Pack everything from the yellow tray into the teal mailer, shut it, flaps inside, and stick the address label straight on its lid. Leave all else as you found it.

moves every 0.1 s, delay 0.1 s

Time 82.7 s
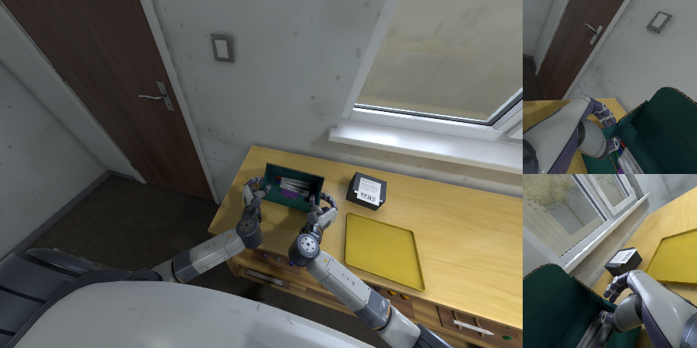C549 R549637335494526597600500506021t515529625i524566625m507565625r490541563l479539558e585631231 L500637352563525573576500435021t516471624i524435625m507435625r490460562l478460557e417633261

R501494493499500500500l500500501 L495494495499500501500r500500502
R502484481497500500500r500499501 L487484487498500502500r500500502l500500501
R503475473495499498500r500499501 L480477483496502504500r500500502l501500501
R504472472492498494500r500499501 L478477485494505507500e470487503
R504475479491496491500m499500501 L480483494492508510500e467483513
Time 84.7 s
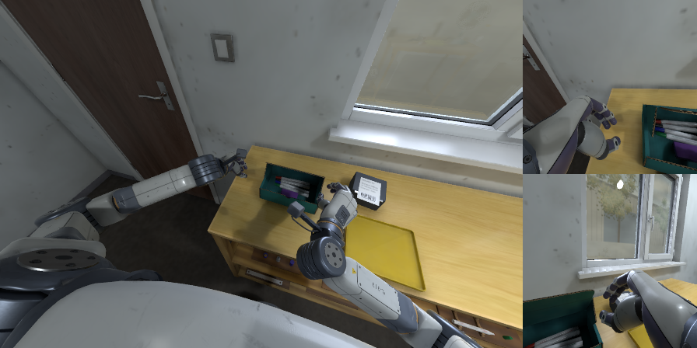C549 R545608321504562578577448537020t515529625i524564625m506565626r490540566l479539560e591626237 L479625358543589516519509402021t516471624i524436626m506436625r490460566l479460559e387598292

R486488503497495486500e487504508 L502500514501512516500
R487488503498495486500e491501512 L503501513502512515500
R487487503498495487500e495497517 L504501513503512515500
R486487504497495487500e493498515 L504502514503513515500
R486487504497495487500e488501510 L504502514503512515500
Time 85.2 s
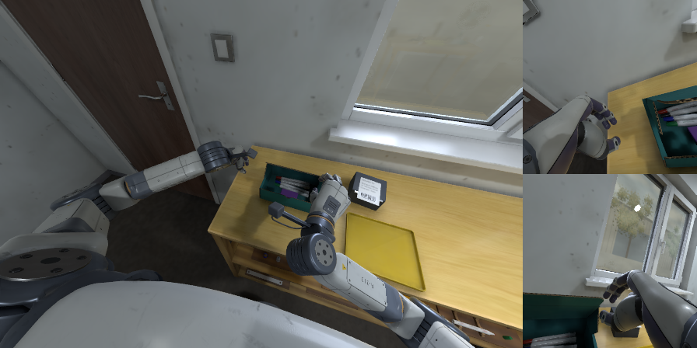C549 R538601322513564576559434546020t515529625i524564625m506565626r490540566l479539560e585627243 L480626364520597512494514401021t516471624i524436626m506436625r490460566l479460559e392595300

R486488503497495487500e487502508 L504502514503512515500
R489490502498496489500e492500508 L503501510502509512500
Re497499505 L501500506501505507500
hold
L500500500
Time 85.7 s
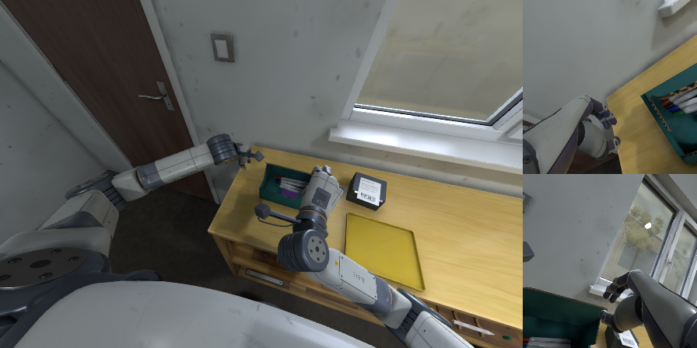C549 R533597323519564574545427552020t515529625i524564625m506565626r490540566l479539560e580627248 L480627369503599513477514404021t516471624i524436626m506436625r490460566l479460559e397593306

hold
R499500500t500494500i500506500m500505500 L501500501500501499500t499495500i500506500m500505500
R495501503501499498500m500506500 L504501507501508499500
R491501506502498495500 L507502514502515498500i500506500m500505500
R488501508502498494500 L509502519502519498500t500496500i500506500m500505500
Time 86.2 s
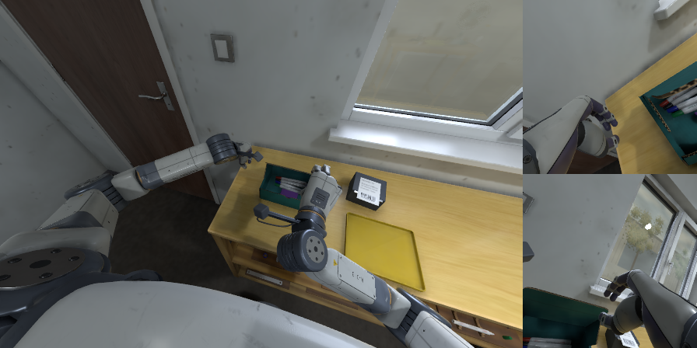C549 R532597324520563575543426551030t515525625i524569625m506569626r490540566l479539560e580627248 L481627371504599514471515406012t515467624i524441626m506440625r490460566l479460559e396593306

R487501508502498494500 L509502520502520498500t500496500i500506500m500505500
R487502508502499494500 L510501519503520498500t500496500i499507500m500505500
R488502508502499494500 L510501518503520497500t500496500m500505500
R488501508502498495500 L510501518503520497500t500496500m500505500
R488501508503498495500e498496509 L510502519503520497500t500496500i500502499
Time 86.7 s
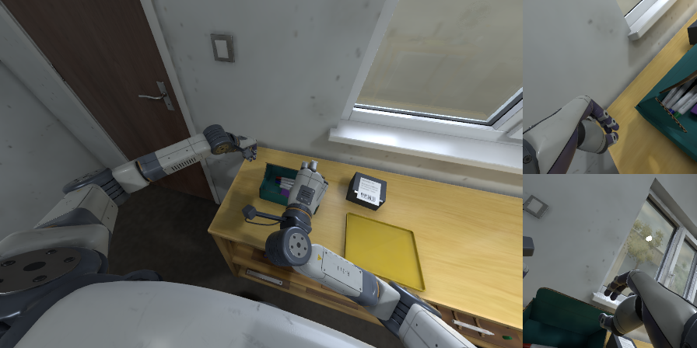C549 R526598328524558578534420549032t515524625i524570625m506571626r490540566l479539560e577626251 L486628381513598515441519422000t515462624i524448626m506447626r490460566l479460559e397590308

R488502508503498494500 L511502518503520497500m500501499
R488502509503498494500 L511502517503519497500t501495498i500503498m500503498
R488502508502498494500 L512503514502519497500t501489496i499505498m500505497r500500497l500500498
R488501507502498495500 L513504512502520497500t502484493i498508497m499508496
R489502508502499495500 L515504511502520497500t501492497i498504498m500504498r500500497l501500497
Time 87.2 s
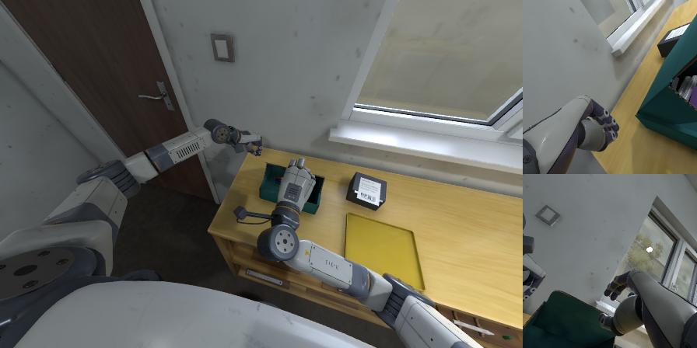C549 R520598332527552581524415547032t515524625i524570625m506571626r490540566l479539560e575625255 L492629389522597513420525446000t515458624i524450625m506450625r490460564l479460558e402588313

R492503508502499496500 L515505509502520497500t500498500i499501500m500501500r500500497l501500498
R495505509502499497500 L517505506502520497500t500499500r500500497l500500498
R497506508501499498500 L517505504502520497500l500500498
R497506508501499498500 L519506502501520497500r500499499l500499498
R497507508501499498500 L519507502501520497500l500499499
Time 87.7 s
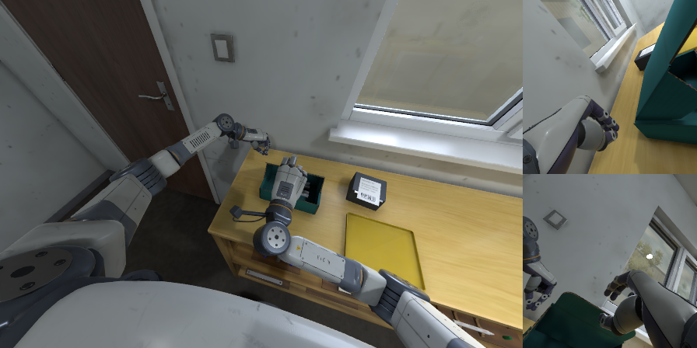C549 R517600336529548583518412545032t515524625i524570625m506571626r490540566l479539560e574624257 L501632392530595506408531477000t515459624i524450626m506450625r490460560l479460555e416592318

R498507508501499498500 L521509500501520497500
R499507508 L523509499501520497500
R500506507e502497504 L525511496500518497500
R501505506 L527512494500516498500
R502505505 L531516489501513499500l500501501
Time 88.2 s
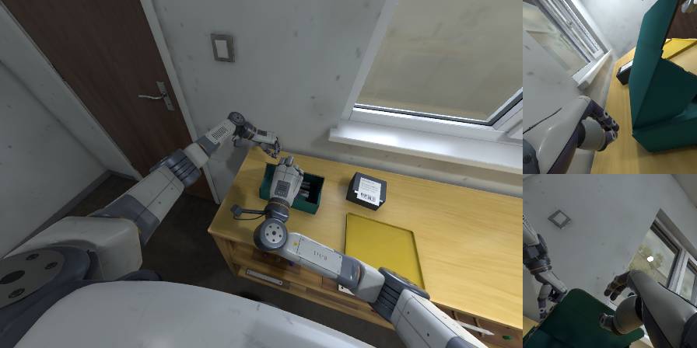C549 R516604340529546584516411544032t515524625i524570625m506571626r490540566l479539560e574624258 L512636391536593496407536508000t515459624i524450626m506450625r490459560l478459554e439589324

R503506505 L538519482501508499500
R503507506500500499500 L538521477500504500500
R502507506 L530518477l501500500
R501506506 L518510483e492514495
L508505491e492507498
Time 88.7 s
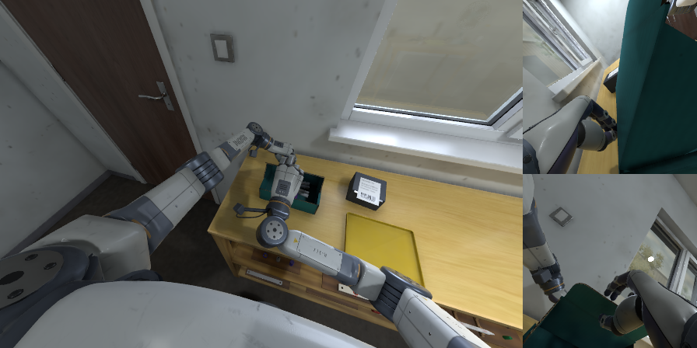C549 R517607343530546584515411544032t515524625i524570625m506571626r490540566l479539560e575623259 L529645381536593492409537518000t515459624i524450626m506450625r490459560l479460555e455590323

hold
hold
hold
Rt500506500i500496500m500494500
hold
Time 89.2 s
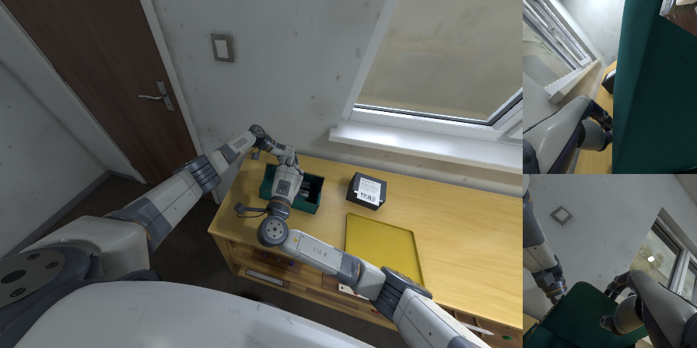C549 R518607344530546584515411544032t515524625i524570625m506571626r490540566l479539560e575623259 L530646380536593492409537518000t515459624i524450626m506450625r490459560l479460555e454592323

Rt500506500i500496500m500494500
Rt500505500i500495500m500494499
Rt500504500m500494500
Rt500505500i500495500m500494500
Rt500505500i500495500m500495500
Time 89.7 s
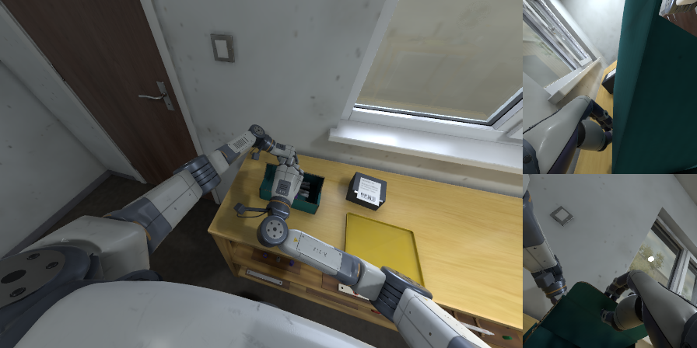C549 R518607344530546584515411544015t515532625i524563625m506561626r490540566l479539560e575623259 L530646380536593492409537518000t515459624i524450626m506450625r490459560l479460555e454592323

Rt500505500i500495500m500494500
Rt500505500i500495500m500494500
Rt500505500i500495500m500495500
Rt500505500i500495500m500499499
Rt500501500i500495500
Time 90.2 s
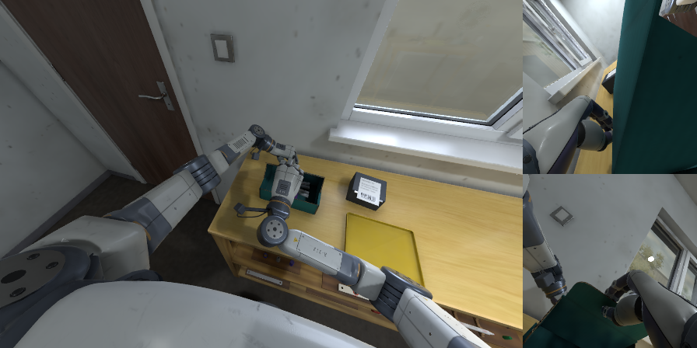C549 R518607344530546584515411544002t515538625i524556626m506554626r490540566l479539560e575623259 L530646380536593492409537518000t515459624i524450626m506450625r490459560l479460555e454592323

Rt500505498i499498499m500496498
Rt501515494i498494497m500491496r500501498l500500498
Rt502524490i497491495m499487494r500500497l501500497
Rt503527488i498488495m499486493
Rr500500497l501501497
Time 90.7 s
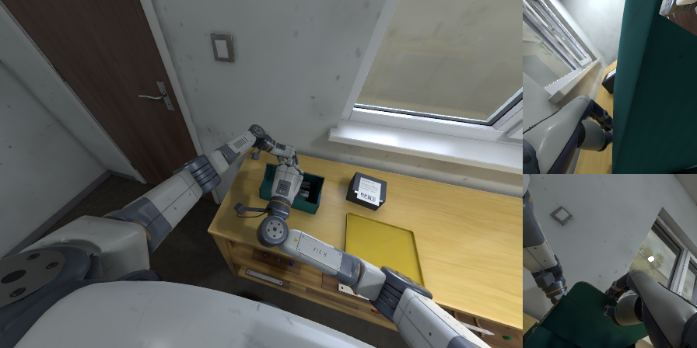C549 R518607344530546584515411544000t515541624i523554625m507553626r490540564l479539557e575623259 L530646380536593492409537518000t515459624i524450626m506450625r490459560l479460555e454592323

Rr500500497
Rl501501498
Ri496489495r500500497l500500498
hold
R500499500501500500500r500501497l500500498
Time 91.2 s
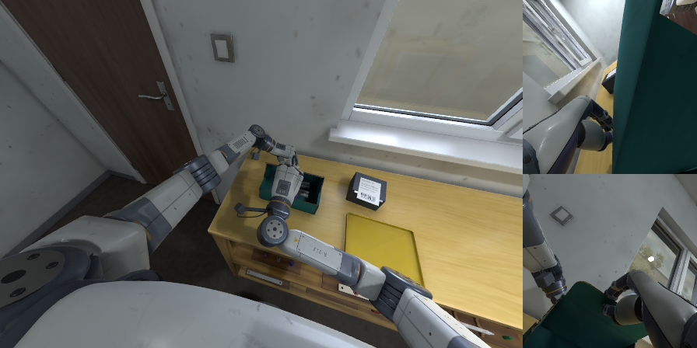C549 R518607344530546584515411544000t516541624i524554625m509553626r490540560l479540554e575623259 L530646380536593492409537518000t515459624i524450626m506450625r490459560l479460555e454592323

R501496504504500499500
R503492509507500498500
R504493511511500496500m496486492r499501499l500501499
R503496508514500495500
R501502503517500494500
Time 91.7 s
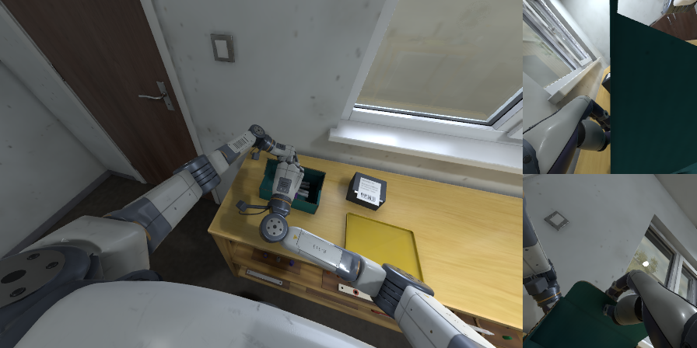C549 R519605347531536588512407534000t516541624i523554625m507554626r490541557l479540552e576622260 L530646380536593492409537518000t515459624i524450626m506450625r490459560l479460555e454592323

R500506498519500494500r500501499l500501499e503498503
R499509496519500493500
R499510496520500493500
R499511497520500493500
R499512498519500493500
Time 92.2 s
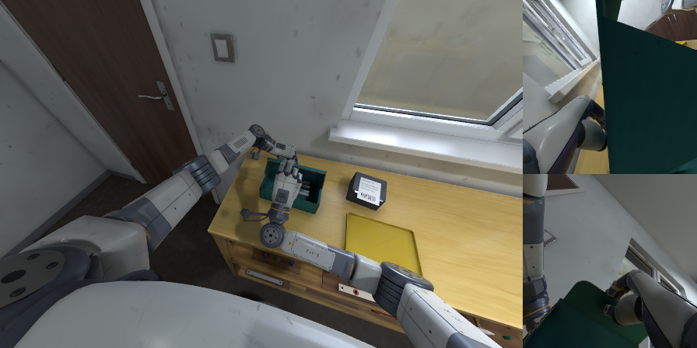C549 R519606346533503594501400503000t515541624i523555625m505554626r490542556l478542551e576621261 L530645380536593492409537518000t515459624i523450626m506450625r490459560l479460555e453592323

R500514499
R500516500503500499500 Li500502499
R501518503495501502500t504523490r500501499
R503519506491501503500 L500500500t501495498i499503499m500503499
R503516507492501502500t504520491i497485494m500482490 L500500500500501499500t501489496i498506498m499505497
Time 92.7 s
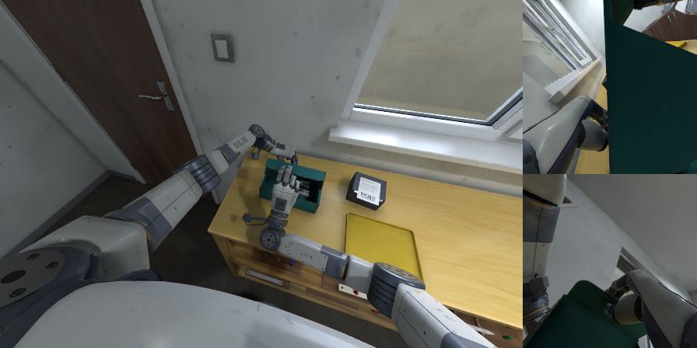C549 R518612345533492594498400493000t515544623i524556626m505556627r490543556l478542551e573622262 L530645381536593493409537518000t515459624i524450625m506450625r490459560l479460555e454592323

Lt502484494i498508497m499507496r500499498l500499498
Lm499507496
Rt504522490i498487495m500484492 Lr500499497
Ll500499498
Lr499499498
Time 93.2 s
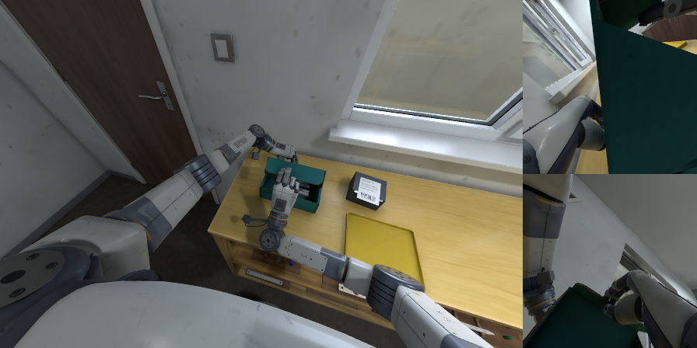C549 R518614346533497594499400497000t516542624i524554625m509554625r490543556l478542551e573623260 L530645381537593493409537518000t515457623i524451625m506451624r490458558l479459553e454592323

R502504504498500500500t501518492i497491496m496487493 Ll500499498
R502507502496500501500t500506498i499497499m498496498
R501510501494500502500t500499500i500501500m500501500 Lr500499499
R501513499492501503500t500497500i500503500m500503500
R501515499490501503500t500495500i500505500m501504500e500502495
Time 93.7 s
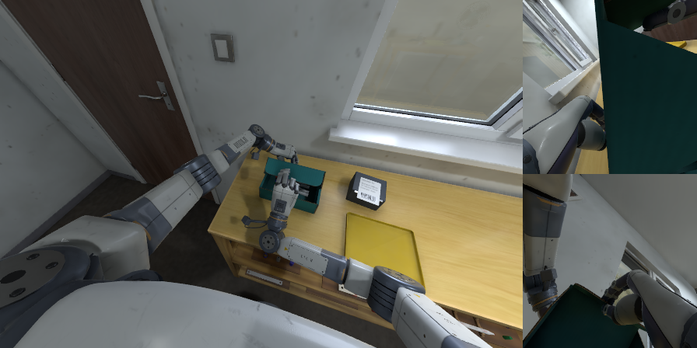C549 R518616345533501595501400501001t516540624i525556626m509557626r490543556l478542551e573623260 L530645381537593493409538518000t515457623i524451625m506451624r490457556l478458551e454592323

R500519499489501503500t499482499i500515499m501515498r500498504l500498504
R501520500489500503500t499484500i500517499m498515498r500499503l500499503
R501520502490500504500t499488500i499516498m495512498r500498507l501498506
R502517504491500503500i497509499m495505499r500499504l500500503
R502514506492501502500m495498499l500500503 Lt501490496i498506498m500505498r500500499l500500499
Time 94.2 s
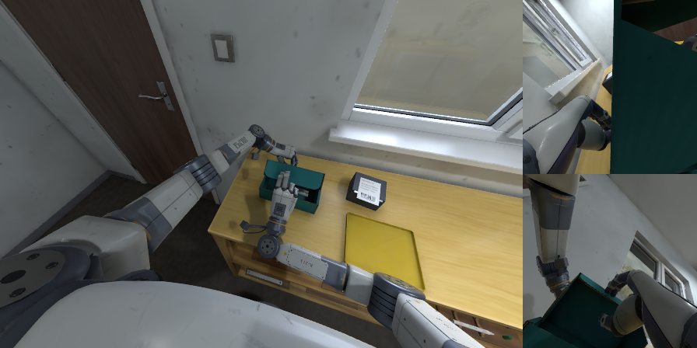C549 R518625344532516593506401515040t515523624i524578624m508579625r490541561l478540556e573625256 L530645380537593493409538518000t515456623i524451625m506451624r490457556l478458551e454592323

R504511507493501502500i498500500m496494500r500500502l500500502 Lt500498499i499502499m500501499r500499498l500499499
R504508507494500502500i500496501m498490500r500500502 Lt501500499i500501499m499500500r500500501l500501501
R504506506495500502500i501492501m499488500 Lr500501503l501501503
Ri502492501m499487500r500500502l501500501 Lr500502504l501502504
Rm500489499r500500502 Lt501497499m500501500
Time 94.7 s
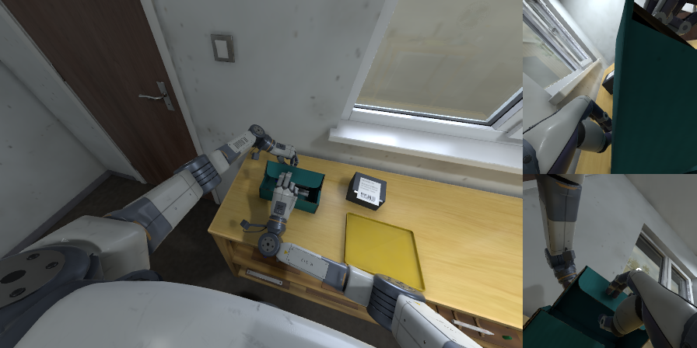C549 R518628346532524592508403523037t515523624i523576625m504574625r490541564l478540558e573626256 L530645380537593493409538519000t515459624i524452625m505450625r490457557l478459552e454592323

Ri500494500m501495500 Li500499500r500501502
Ri500494500m502501501l500499501 Lt501497499
Ri500494500m502503501 Ll501500501
R499499495496500501500t500487500i500508500m502516501 Lr500500501
R494494482493499502500t500481500i500518499m501521500 Lm501501499
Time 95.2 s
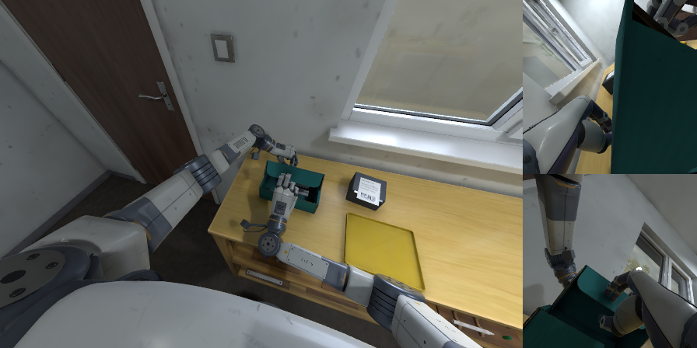C549 R518628346532525592508403523033t515523624i524572626m506569625r490540566l479539560e573626256 L530645380537593493409538519000t515460624i523452625m506451625r490459560l479460554e454592323

R491486472490498503500t500483500i500521499m501520500
R489481468487497504500i499511499m500514499e509504488
R491477474485497504500i499502500m500507499 Lt501497499m500501500
R494476483483496504500m500501500 Li501498500
R497475491482496504500i500498500m500497501
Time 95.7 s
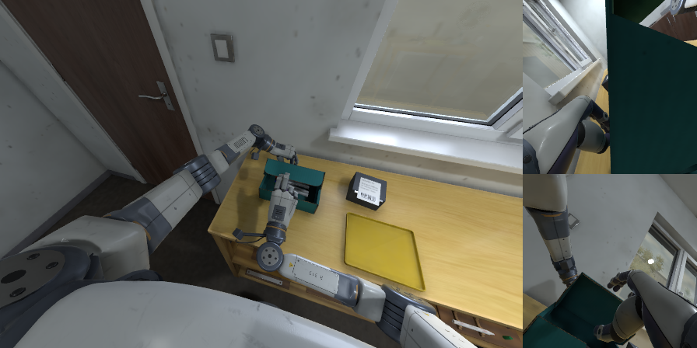C549 R514621333526545586512411543073t515504624i523591625m506593625r490540566l479539560e576627251 L530645380537593492409538519000t515460624i523452625m507451625r490458561l479460555e454592323

R499474495482496505500
R499476498482496505500e496496511
R501478501481495504500m500499500
R502481506481495503500
R504484511481495503500
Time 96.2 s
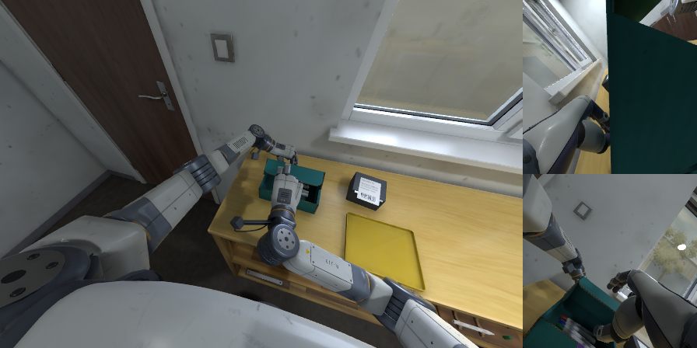C549 R514610331516571568514430570070t515504624i523589625m506590626r490540566l479539560e575626253 L530645380537593492409538519000t515460624i523452625m506451625r490458561l479460555e454592323

R505488516481496503500
R507490520481496503500
R508492522481495503500e495484525
R509492523481495503500e496482526
R509493524481495502500e495481526
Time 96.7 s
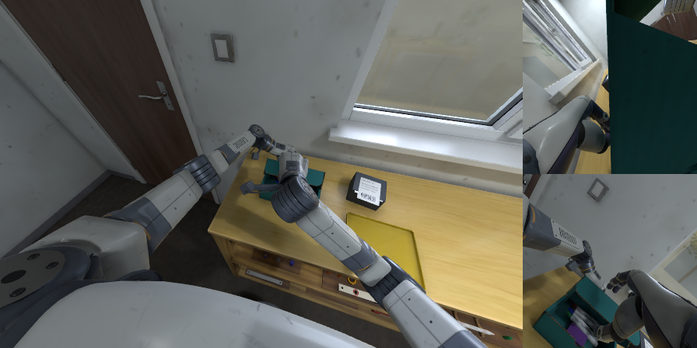C549 R516605339507590542510457590070t515504624i523589625m506590625r490540566l479539560e572621264 L530645380537593492409538519000t515460624i523452625m506451625r490458561l479460555e454592323

R508495524481495502500e496478526
R508498524481496502500e502473527
R508500524481496501500e506469527
R506501519485497501500e506474521 Lt500497499
R503501510492498501500
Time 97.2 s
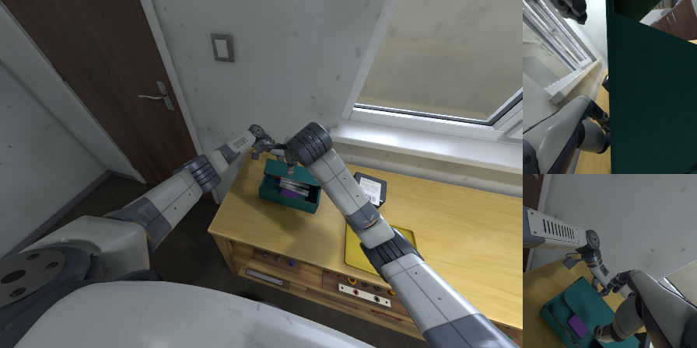C549 R520604350503599511503489599070t515504624i523589625m506590625r490540566l479539560e571609277 L530645380537593492409538519000t515460624i523452625m506451625r490458561l479460555e454592323

hold
hold
hold
R500512504e510497499
R500524507e518494498
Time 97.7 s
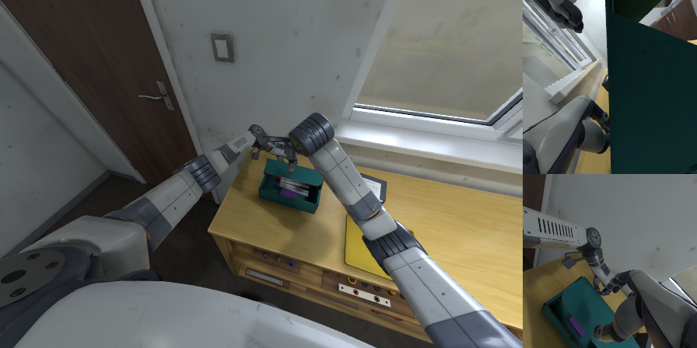C549 R520605351502600507502493600070t515504624i523589625m506590625r490540566l479539560e572605280 L530645380537593492409538519000t515460624i523452625m506451625r490458561l479460555e454592323

R500527504e519495497
R498523497e513501494
R497521494
R497521494
R499521496501500499500
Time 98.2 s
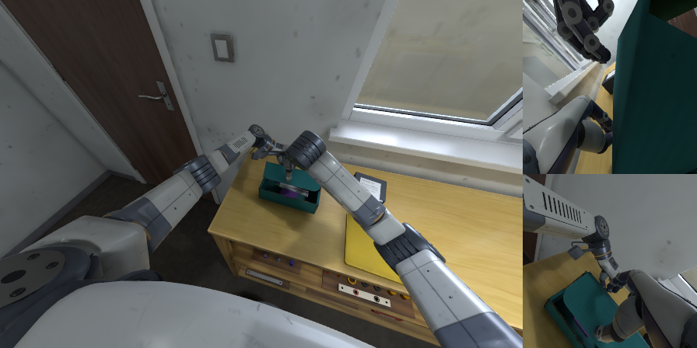C549 R520617351502600507502493600071t515504624i523589625m506590625r490540566l479539560e578605278 L530645380537593492409538519000t515460624i523452625m506451625r490458561l479460555e454592323

R500522497503500499500
R500522500506500498500t501501500
R501522502508500497500t500502500
R502519506507500498500
R503519507505500499500
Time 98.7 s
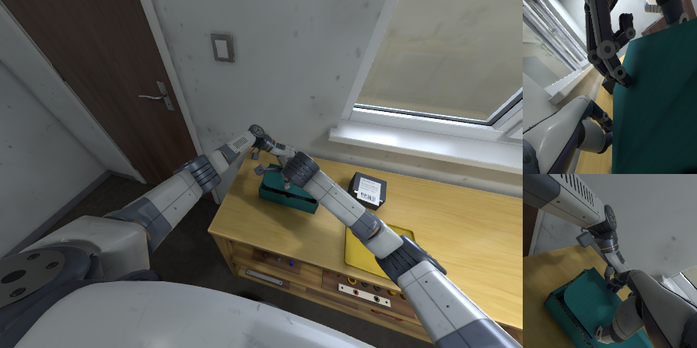C549 R520627351505599515502485599072t515502624i523589625m506590625r490540566l479539560e580610273 L530645380537593492409538519000t515460624i523452625m506451625r490458561l479460555e454592323

R502519503507500498500t500504500
R499519495509500497500
R497515493502499499500
R498511496493500502500t499505501
R499508499485500505500
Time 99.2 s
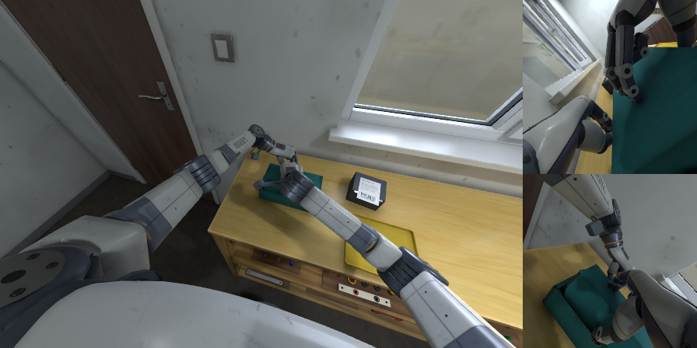C549 R520634351507597522501478598074t516502624i523592625m506591625r490540566l479539560e581614268 L530645380537593493409538519000t515460624i523453625m506451625r490458561l479460555e454592323

R499509499481500506500t499506501i501497501m500498500e496492511
R499508498480499507500t499505500i501497501 Li501497501
R499508496480499506500i500496500m500497500
R499506496486499504500t500509500i500493500m500493500r500500498l500501498
R499503497493500502500t500497500i500501500m500498501r499500500l500501500 Li501498500
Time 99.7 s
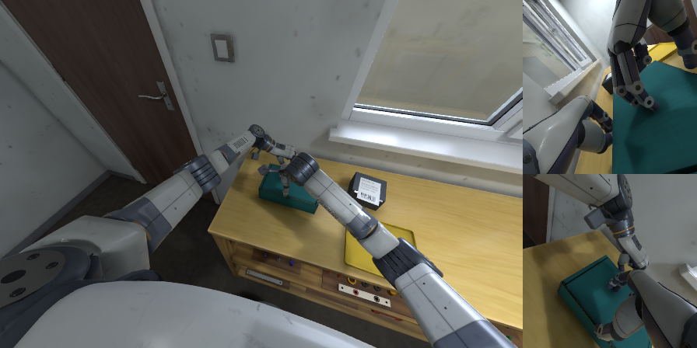C549 R519637349497600494502507600067t515508625i524588625m506590625r490540566l479539560e578611272 L530645380537593492409538519000t515460624i524451625m506451625r490458561l479460555e454592323

Rr500500501
R499502499i500503500m501500501r500500501l500500501 Li500499500
hold
hold
R505484495501501500500t500510500i500489500m500488501 L501480504t500499500i501496501m500499500
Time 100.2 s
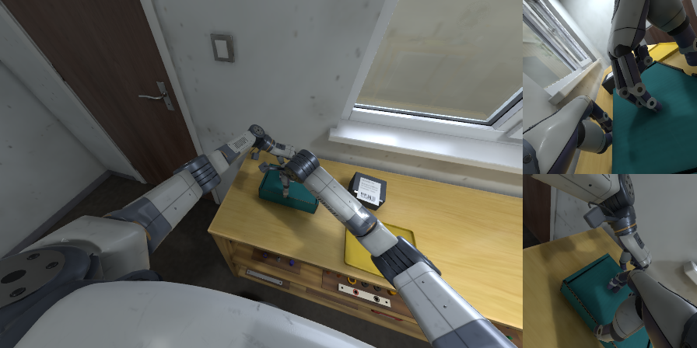C549 R519637349497600491502509600070t515504625i524589625m506589625r490540566l478539560e578611273 L530645380537593492409538519000t515460624i523452625m506451625r490458561l479460555e454592323

R513469490505502499500i500488500 L500461507t500506500i502489502m500492500r500500502l500500502
R525468484511505498500t500510500i500488500m500488500 L488454505t500513500i502482501m501485500r500501505l501502503
R534482478515507497500t500510500i500488500m500487500 L473464498t500515500i502482501m500484500l500502503
R538492474517508497500t500509500i500490500m500494500 L459474493t500510501i500485500r500501503l500501503
R538495475517508497500t500509500i500494500m500494500 L453482490i499493499r500500502e447503495
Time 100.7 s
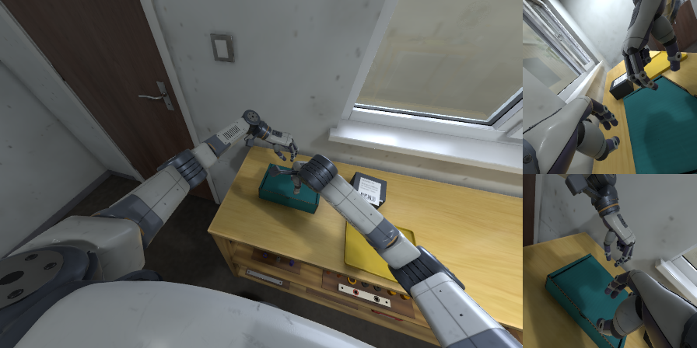C549 R530627342499600508510492599040t515517625i524573626m506572626r490540566l478539560e586612267 L523629381537593493409537519022t514473624i525436626m507436625r490459565l479461558e444589325

R538496476517508497500t500502499m500497499 L450487489r500500501e447501491
R539496477517508496500t501509498i499494499m500492498r500500498l501500498 L450488489e451499489
R540498478518508496500t500504499i500497499m500497499r500499500l501500500e532500455 L450488488
R540500480518508495500t501513497i499493498m500495498r500500498l501500498e529498454 L453488489t500499500i500501500
R541501482517508495500t500500501i500501500m500501500r500500501l500500501e526496453 L469492493
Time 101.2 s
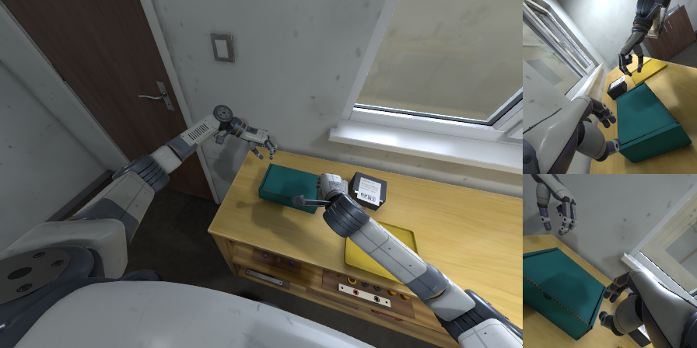C549 R550625332508592537522462590023t516527623i523565625m506565625r490540565l479539559e603615246 L499622375537593493409538519027t515475625i524432626m506433625r490459566l479461559e418590320

R540502484517508494500t500507499i500497500m500497499r500501499l500500499e521495455
R542505486517508494500t499494502i501504502m500503502r500500502l500500501e519493457
R543507488517508493500i500503501m500503501r500500501e516492459
R543507489516508493500e513491463
R542507489517508493500e510491467
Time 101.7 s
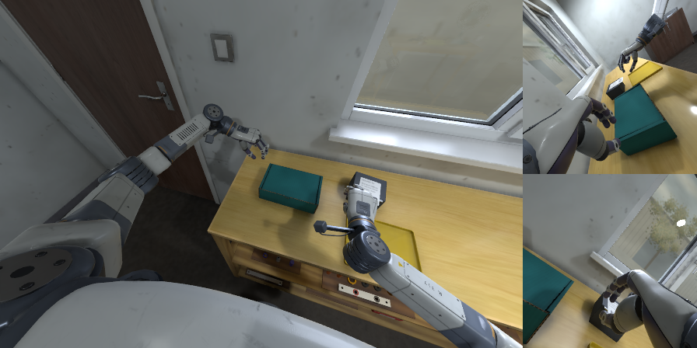C549 R571626325524576560527435571024t515528624i524566626m506567625r490540566l479539559e614612224 L493621374537593492409538519026t515474625i524433626m506433625r490459566l479461559e411589317

R542508490517508493500e508492473
R540508491516508493500
R526505495510505495500
R511502498
hold
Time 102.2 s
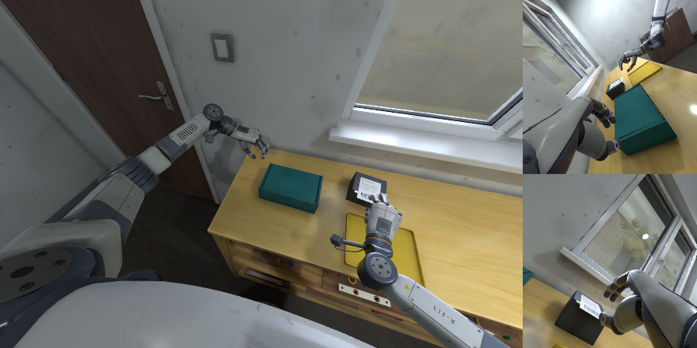C549 R588628322537558573527418551026t515526625i523567626m506567625r490540566l479539559e617608211 L493620374537593492409538519026t515474625i524433626m506433625r490459566l479461559e412589317

hold
hold
R504517509504500498500
R509532517507500497500
R511533522506500497500
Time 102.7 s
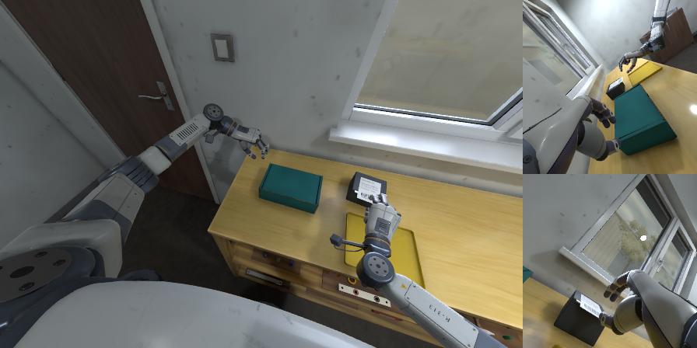C549 R590632324539555574525416548026t515526625i523567626m506567625r490540566l479539559e617609211 L493620374537593492409538519026t515474625i524433626m506433625r490459566l479461559e412589318

R511520522503500498500
R511509521e497503515
R510504518e499500513
R507500511
R503500505500500500500
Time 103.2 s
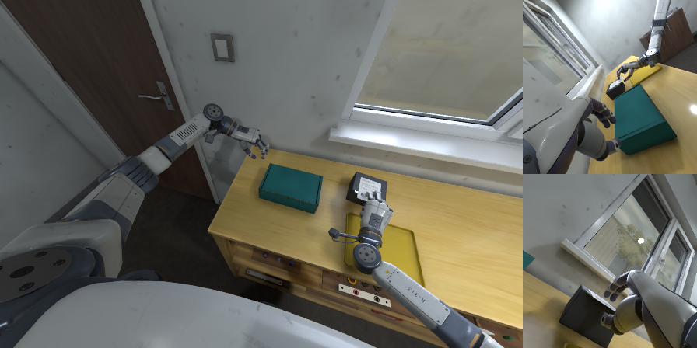C549 R595639334540550577523414545026t515526625i523567626m506567625r490540566l479539559e613614217 L493621374537593492409538519026t515474625i524433626m506433625r490459566l479461559e412589317

hold
hold
hold
Rt500506500i500494500m500496500
hold
Rt500506500i500494500m500495500
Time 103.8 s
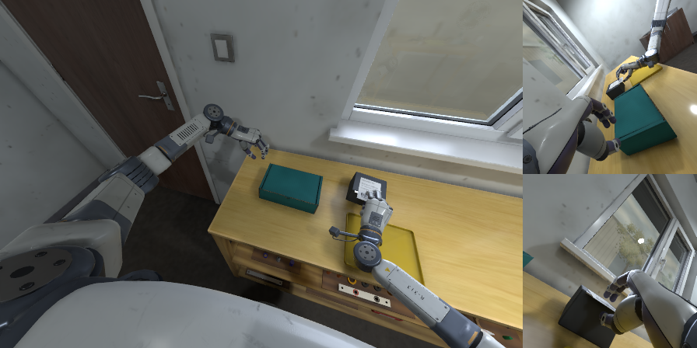C549 R595639334540550577523414545022t515529625i523565626m506566625r490540566l479539559e613614218 L493621374537593492409538519026t515474625i524433626m506433625r490459566l479461559e412589317

Rt500505500i500494500m500495500
Rt500505500i500494500m500495500
Rt500505500i500494500m500495500
Rt500505500i500494500m500495500
Rt500505500i500494500m500495500
